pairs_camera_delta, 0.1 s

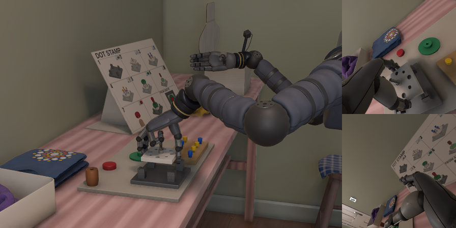R 131 -204 1891, -53 17 -83, -85 -11 52, 96, tips 15 -12 123, 21 106 124, 4 106 125, -13 107 122, -28 104 102. L -26 107 1427, -1 96 27, 96 8 -26, 83, tips 15 0 124, 24 -98 125, 6 -98 125, -10 -43 55, -22 -41 51. Base. Camera 562, 0 -96 -26

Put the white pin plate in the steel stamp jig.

R: position x=+0 y=+0 z=+1 | L: position x=+2 y=+12 z=-2 rotation rx=-0.5 ry=+0.3 rz=+0.1 grip=-15 thumb thumb_x=+0 thumb_y=-19 thumb_z=+0 index index_x=+0 index_y=+8 index_z=+1 middle middle_x=+0 middle_y=+10 middle_z=+0 ring ring_x=+0 ring_y=+0 ring_z=+0 little little_x=+0 little_y=+0 little_z=+0 | base forward=+0 left=+0 turn_left=+0.0
